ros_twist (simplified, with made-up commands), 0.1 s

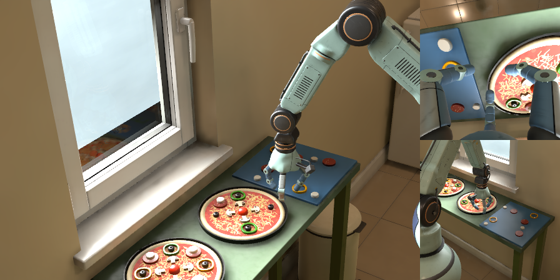R 450 31 51, 1 0 -100, 73 69 1, 60, tips 0 -38 140, 33 19 140, -33 19 140. Base. Camera -81 1436 1097, 42 -76 -50, -89 -46 -5

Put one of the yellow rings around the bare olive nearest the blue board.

twist: {linear: {x: -0.046, y: -0.193, z: -0.039}, angular: {x: -0.01, y: -0.06, z: -0.11}}
gripper: {position: 0.059}
thumb: {thumb_x: 0.000, thumb_y: 0.000, thumb_z: 0.000}
index: {index_x: 0.000, index_y: 0.000, index_z: 0.000}
middle: {middle_x: 0.000, middle_y: 0.000, middle_z: 0.000}
cmd_vel: {linear: {x: 0.000, y: 0.000}, angular: {z: 0.00}}
